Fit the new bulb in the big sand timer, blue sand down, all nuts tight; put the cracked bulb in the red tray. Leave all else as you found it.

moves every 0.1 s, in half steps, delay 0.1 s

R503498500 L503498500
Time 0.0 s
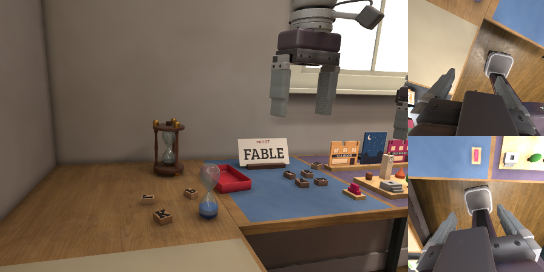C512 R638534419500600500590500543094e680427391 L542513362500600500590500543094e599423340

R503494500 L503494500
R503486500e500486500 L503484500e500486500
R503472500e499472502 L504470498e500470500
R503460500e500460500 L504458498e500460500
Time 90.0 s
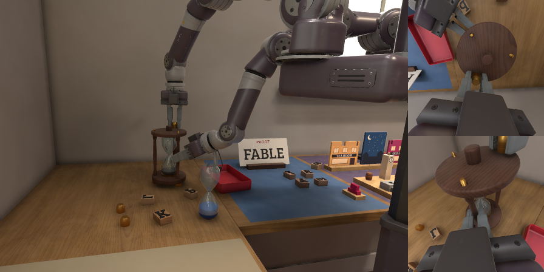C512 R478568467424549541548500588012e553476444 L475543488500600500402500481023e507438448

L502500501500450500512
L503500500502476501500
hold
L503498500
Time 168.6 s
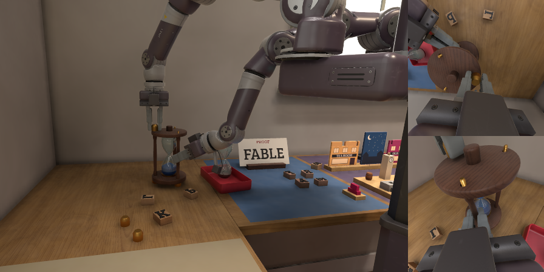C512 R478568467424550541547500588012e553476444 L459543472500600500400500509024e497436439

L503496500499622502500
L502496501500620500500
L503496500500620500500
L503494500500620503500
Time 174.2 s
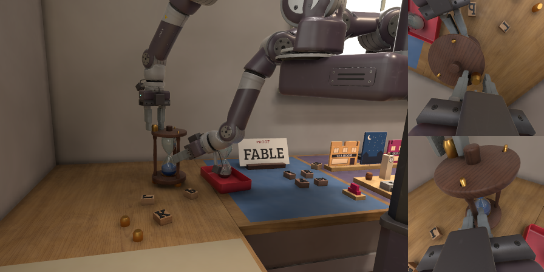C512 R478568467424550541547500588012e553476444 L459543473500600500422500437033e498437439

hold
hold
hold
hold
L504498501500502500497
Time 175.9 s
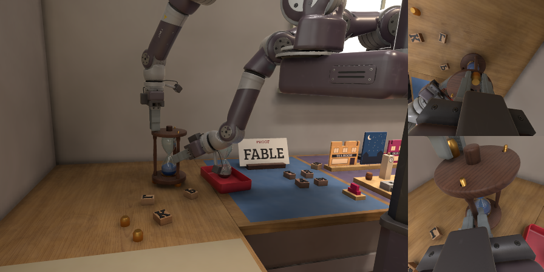C512 R478568467424550541547500588012e552476444 L459543472500600500488500599024e497436439

L504498501500620500500
L503498500500620500500
L503498500500618500500
L503498500500620503500
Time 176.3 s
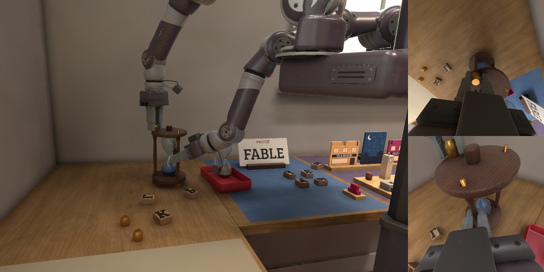C512 R478568467424550541548500588012e552476444 L459543472500600500570500572024e497437439

L503498500500620503500
L503498500499620502500
L503498500499620502500
L503498500499620502500
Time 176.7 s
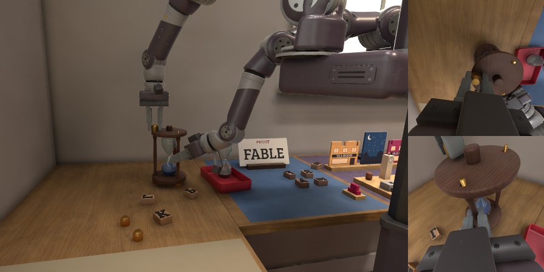C512 R478568467424550542548500588012e552476444 L459543472500600500600500491024e497437439

L503498500500622503500
L504498501500622503500
L504498501499624502500
L503498500499622502500
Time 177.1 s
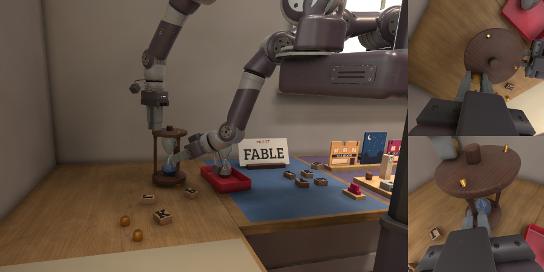C512 R478568467424549542548500588012e552476444 L459542473500600500556500417024e497437439

L503500500500624500500
L504498498500624500500
L504498498500618503500
L504498498500588503500
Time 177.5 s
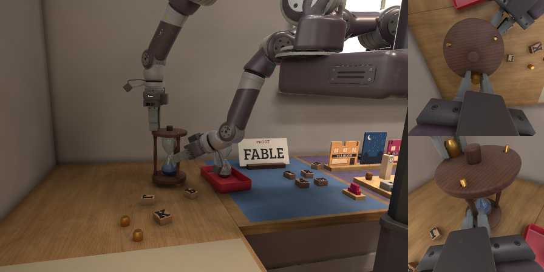C512 R478568467424550542548499588012e552476444 L459543473500600501470500405024e497437439

L504498498500552500511
L505498496500526500500
L504498498500508500500
hold
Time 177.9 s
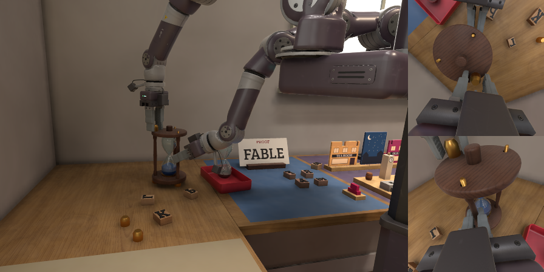C512 R478568467424550541547499588012e552476444 L460543472500600500448500414035e497437439

L502498501500492500500
L502498501500450500500
L503496500500406500500
L503496500500384500500
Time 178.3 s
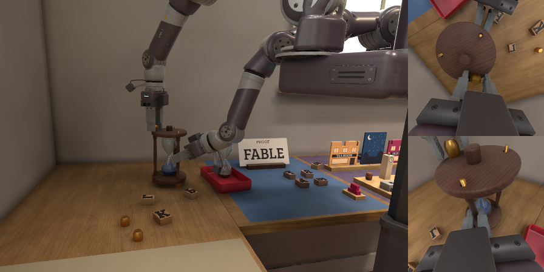C512 R478568467424550541547499588012e552476444 L459543472500600500482500402035e497437439

L503498500500380500500
L502498501501380498500
L502498501501378498500
L503498500500380500500
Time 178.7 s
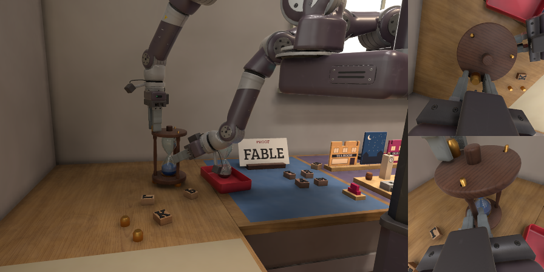C512 R478568467424550541547500588012e552476444 L459543473500600501566501425035e497437439

L503498500500382500500
L503498500500380500500
L503498500500380497500
L503498500501378498500
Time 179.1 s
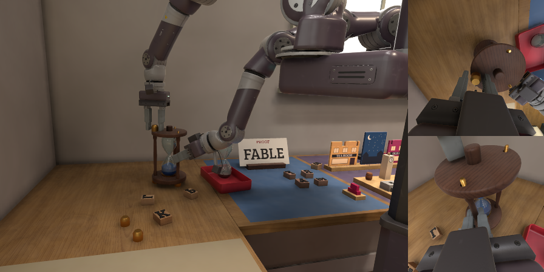C512 R478568467424550541547500588012e552476444 L459543473500600500600500504035e497437439

L503498500500380500500
L503496500500382500500
L503496500501380498500
L503498500501380498500
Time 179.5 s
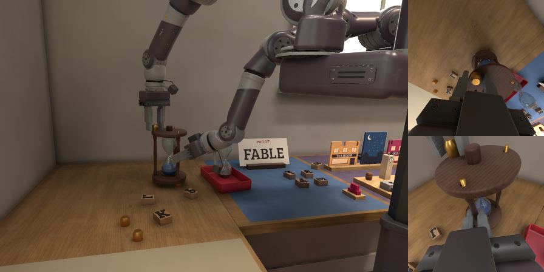C512 R478568467424550541547500588012e552476444 L459543473500600501559500581035e497437439

L503498500501380498500
L504498501500380500500
L503498500500380500500
L503498500501380498500
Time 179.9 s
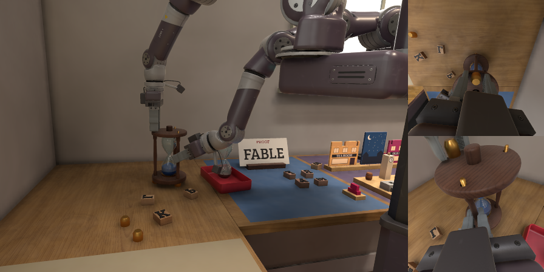C512 R478568467424550541547500588012e552476444 L459543473499600500474500597035e498437439

L503498500501380498500
L503498500501380498500
L503498500500382500500
L503498500500380500500
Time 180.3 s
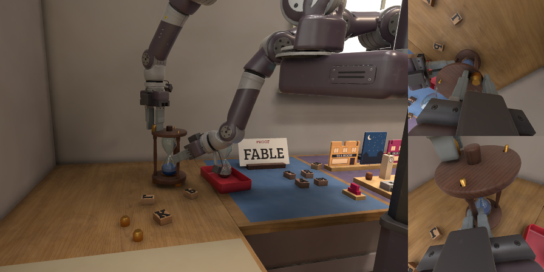C512 R478568467424550541547500588012e552476444 L459543472500600501408500540035e497437439

L502498501500380500500
L502498501501380498500
L503498500501386498500
L504498498500416500500
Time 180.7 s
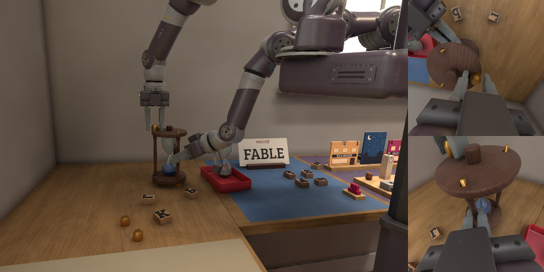C512 R478568467424550541547500588012e552476444 L459543473500600501411501454035e497437439

L503498500500450500488
L503498500500476500500
hold
L502498501500500500497
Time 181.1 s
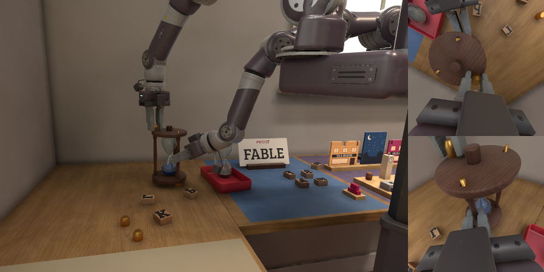C512 R478568467424550541547500588012e553476444 L460543473500600501424501435024e497437439

hold
L502498501500500500496
L502498501500500500509
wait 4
L502498501499546502500
L502498501499594502500
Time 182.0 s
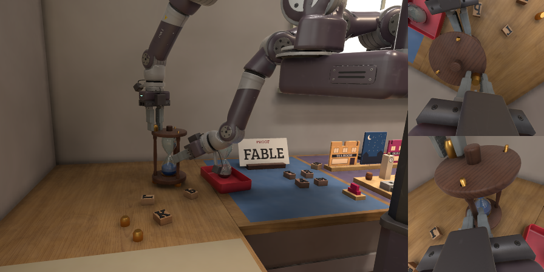C512 R478568467424550541548500588012e552476444 L459543473500600500416500445024e497437439

L503498500502612501500
L504498498502612501500
L502498497499614502500
L503498500499614502500
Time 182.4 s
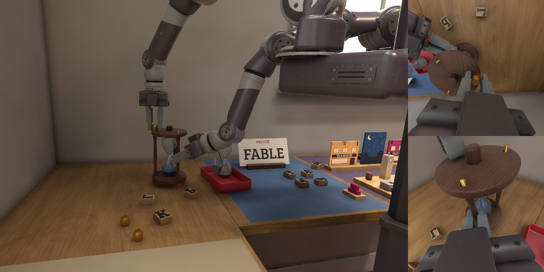C512 R478568467424550541547500588012e552476444 L459543473500600501403499525024e498437439

L503498500500612500500
L503498500499612502500
L503498500499612502500
L504498501499614502500
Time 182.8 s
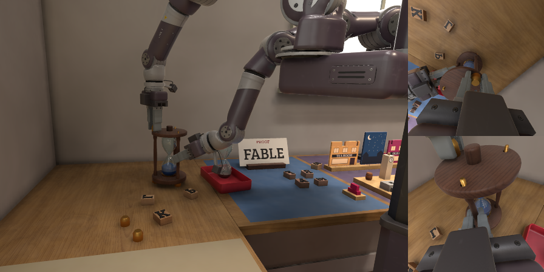C512 R478568467424550542548500588012e552476444 L459543473500600500453500588024e497437439

L504498501500614500500
L504498498500614500500
L504498498502614501500
L504498498499614502500
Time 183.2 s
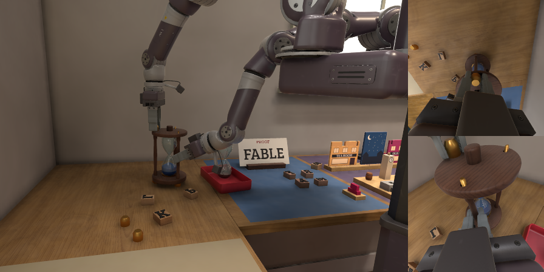C512 R478568467424550541547500588012e552476444 L459543473500600501535499594024e497437439

L504498498499614502500
L504498498500614500500
L504498498500612500500
L503498500499614502500
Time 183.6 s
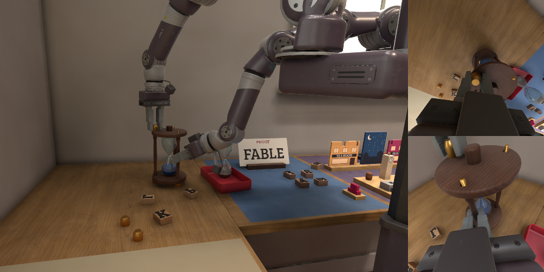C512 R478568467424550541547499588012e552476444 L459543473500600500593500537024e497437439

L503498500500614503500
L503498500502612501500
L503498500500614500500
L503498500499616502500
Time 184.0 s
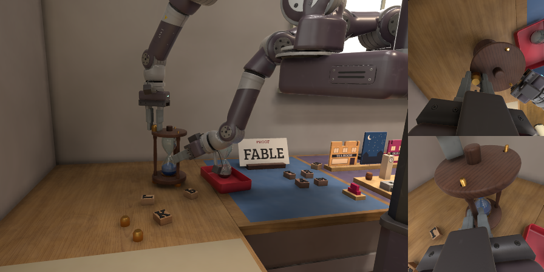C512 R478568467424550542548499588012e552476444 L459543472500600501590500456024e497437439

L503498500499614502500
L503500500500608503500
L504500501500582503500
L504498501500550500506
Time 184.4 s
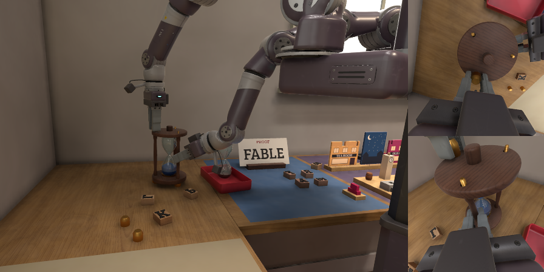C512 R478568467424550542548500588012e552476444 L459543473500600501536501407024e498437439

L504498501500524500504
hold
hold
L504498498500510500500
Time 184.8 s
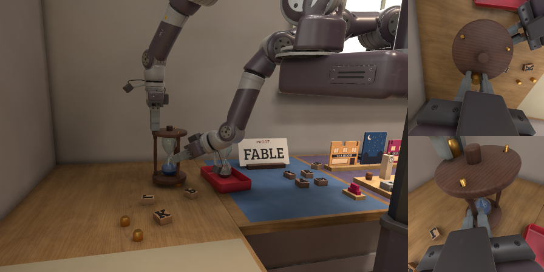C512 R478568467424550542548500588012e552476444 L459543473500600500527500404023e498437439

L504498498500546500500
L504498498500580500500
L504498498499574502500
L504500498502552501500
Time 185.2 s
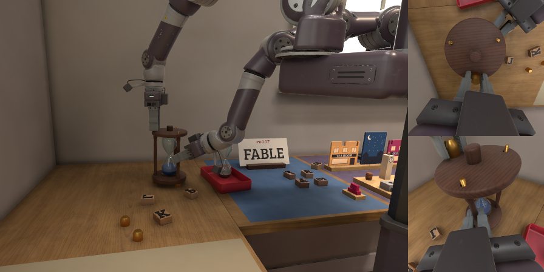C512 R478568467424550542548500588012e553476444 L459543473500600500486500401024e498437439

L504498498500528500500
L504498498500512500500
hold
hold
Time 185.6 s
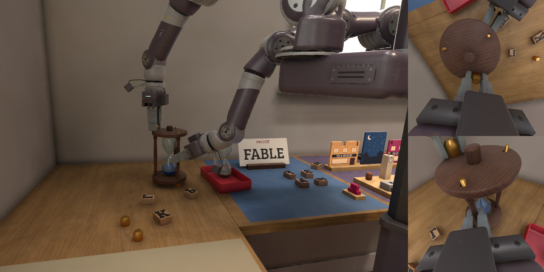C512 R478568467424550542548500588012e552476444 L459543473500600501476501403023e498437439

hold
L505498496500524500500
L505498496500542500500
L505498496500542500500
L505500496497532500500
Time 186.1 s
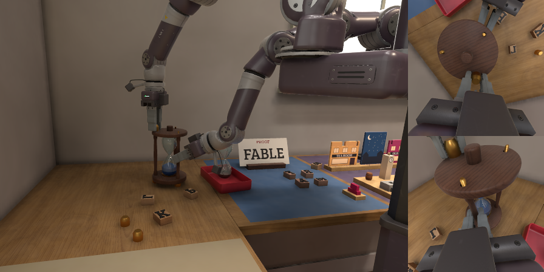C512 R478568467424550542548499588012e552476444 L459543473500600501460501408024e498437439

L502498497497518500500
hold
hold
L505498496
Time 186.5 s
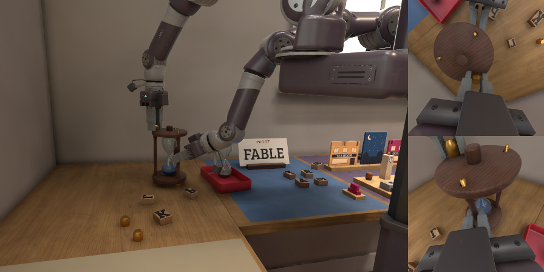C512 R478568467424550542548500588012e552476444 L459543473500600500451500413023e498437439

hold
L504498498500502500500
hold
hold
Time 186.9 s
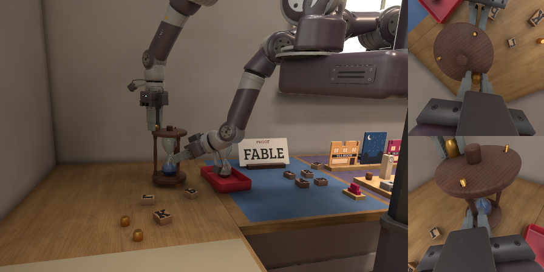C512 R478568467424550541548500588012e552476444 L459543473500600500451500413023e498437439

L505498496500502500515
hold
hold
L502498501
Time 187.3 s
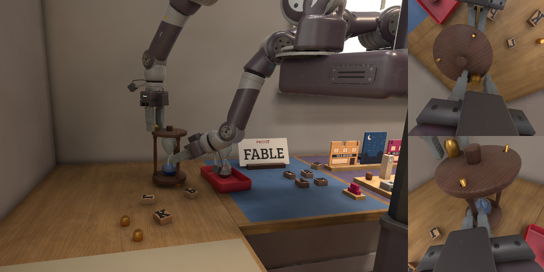C512 R478568467424550541548500588012e552476444 L460543472500600500450500413038e498437439

L502494501
L502484501
L502466497500496500500
L503448490500488500500
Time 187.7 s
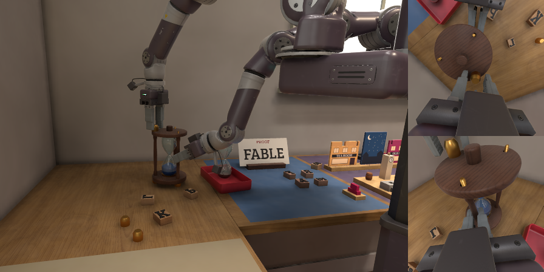C512 R478568467424550541547500588012e552476444 L459539472500600500451500413038e498435438

L501448473500466500507
L497464448500436500500
L494484425498412499500
L495498414500398497500
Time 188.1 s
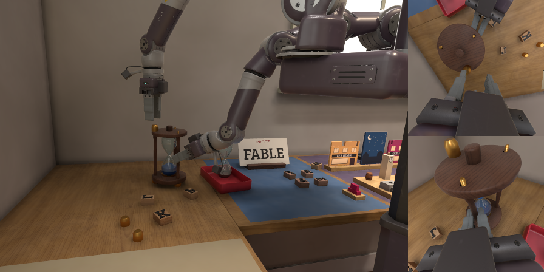C512 R478568467424550541547500588012e553476444 L458532462500600500492500400045e498426432

L495514411500392500500
L495532411498392499500
L495548411498392499500
L494564408498390499500
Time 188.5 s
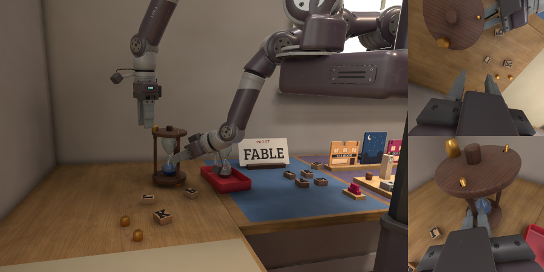C512 R478568467424550541547500588012e552476444 L456539443500600501567500426045e494426422

L495576411499394502500
L496586412499394502500
L496588416500398500500
L494594418500400500500
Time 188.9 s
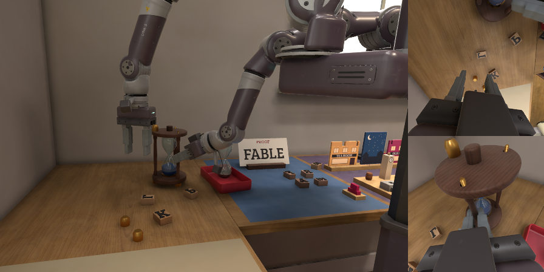C512 R478568467424550541547500588012e552476444 L454557424501600501600499496045e486438412

L496592422499406502500
Re498504499 L497586428499412502500e464574455
L496576436499422502500
L497562448499438502500
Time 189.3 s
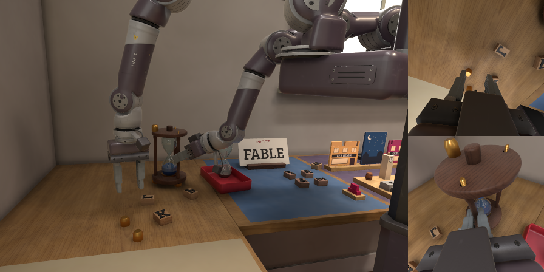C512 R478568467424550541547500588012e552475444 L453576408501600501582499557045e479454403

L499542462499456502500
L500526477499472502500
L500512490499484502500
L501506496
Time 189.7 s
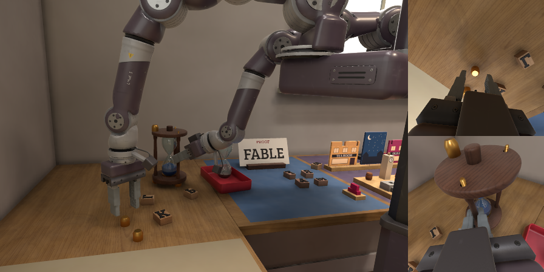C512 R478568467424550541547500588012e552476444 L452583403500600500566500576045e479460399

L501500498500498500500
hold
hold
hold
hold
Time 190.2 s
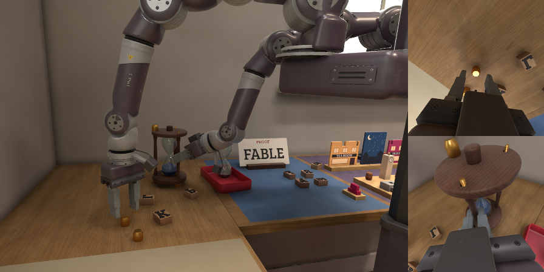C512 R478568467424550541547500588012e552476444 L452583402500600500565500576045e478461399

hold
hold
hold
L500500500
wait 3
L503506500
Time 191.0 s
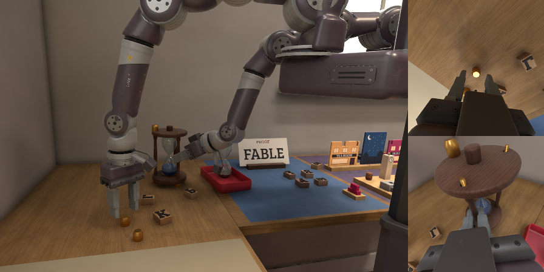C512 R478568467424550541547500588012e552476444 L452583402500600500565500576045e478461399

L503516500
L503526500
L502530501
L503524500
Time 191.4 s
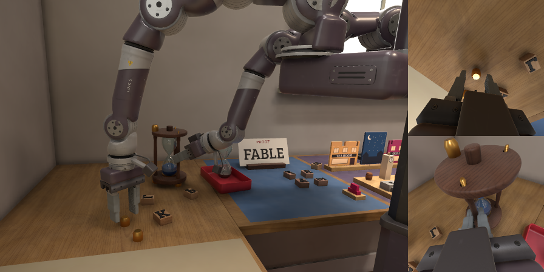C512 R478568467424550541547500588012e552476444 L452588402501600500565499576045e479467399

L503516500
L503508500
L500502500
hold
